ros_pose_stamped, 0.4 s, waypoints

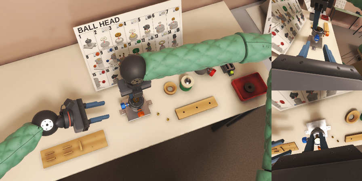R 609 20 113, 0 0 -100, 9 -100 0, 18. L 577 148 107, 9 -93 -35, -100 -9 0, 45. Camera 295 99 950, 36 -10 -93, -26 -97 0
right_pose: {position: {x: 0.6090, y: 0.0198, z: 0.1130}, orientation: {x: 0.999, y: 0.044, z: 0.000, w: 0.001}}
right_gripper: {position: 0.0182}
left_pose: {position: {x: 0.5774, y: 0.1484, z: 0.1074}, orientation: {x: 0.607, y: -0.552, z: 0.422, w: 0.386}}
left_gripper: {position: 0.0452}

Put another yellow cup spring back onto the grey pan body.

right_pose: {position: {x: 0.5938, y: 0.0041, z: 0.1298}, orientation: {x: 1.000, y: -0.028, z: -0.001, w: 0.002}}
right_gripper: {position: 0.0250}
left_pose: {position: {x: 0.5774, y: 0.1485, z: 0.1074}, orientation: {x: 0.607, y: -0.552, z: 0.422, w: 0.386}}
